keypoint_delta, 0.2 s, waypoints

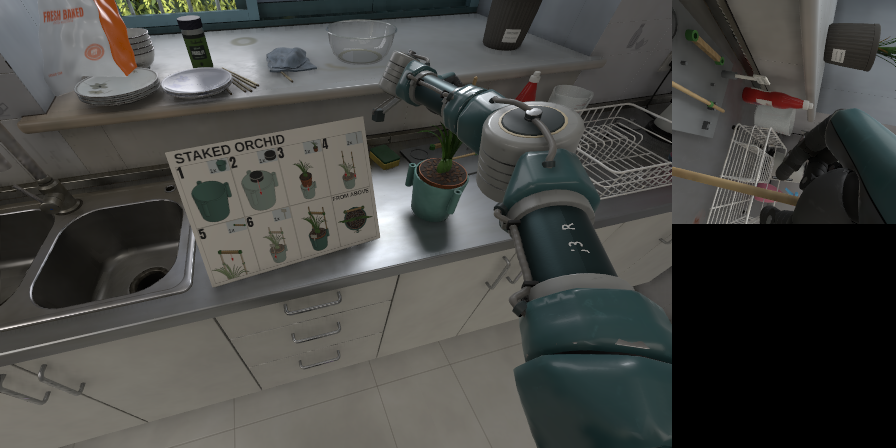R 296 339 683, 80 59 -15, 22 -4 97, 13, tips 14 27 125, 15 66 126, 6 44 74, -10 41 66, -21 39 60. Base. Head -15 46. Camera 579, 0 72 69, 100 0 0

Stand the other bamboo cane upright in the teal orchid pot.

R487481503500499504498500495t500499500i500500500m500500500r500500500l500500500 B500500500
